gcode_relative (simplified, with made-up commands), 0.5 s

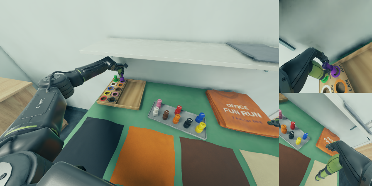R 343 -359 223, 0 0 -100, 100 0 0, 96, tips 15 -12 123, 21 106 124, 4 106 125, -13 107 122, -28 104 102. L 716 388 96, 24 4 -97, -96 -17 -24, 20, tips 15 -28 124, 24 -61 125, 6 -63 125, -10 -43 56, -22 -42 51. Base. Head 18 42. Camera 101 26 511, 71 23 -67, 31 -95 0

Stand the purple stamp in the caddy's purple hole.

T2 G91 G1 X3.2 Y-1.8 Z-6.2 A-0.6 B1.8 C0.0 S4.9
